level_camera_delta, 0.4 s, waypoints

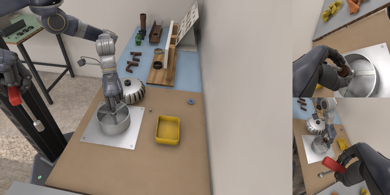R -327 280 327, 0 100 0, 83 0 55, 16, tips 14 29 124, 24 60 125, 6 60 125, -10 43 56, -22 41 51. L -152 539 524, 0 100 0, -22 0 97, 35, tips 15 -21 124, 24 -71 126, 7 -69 126, -10 -40 66, -21 -39 60. Base. Camera 665, 0 69 72, 100 0 0

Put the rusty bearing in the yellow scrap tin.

R500500500500500500486t502524492i498488495m500487494r500500500l501499501 L500500500500500500478t502471491i499517496m499517494r500500498l500500499 B500500499
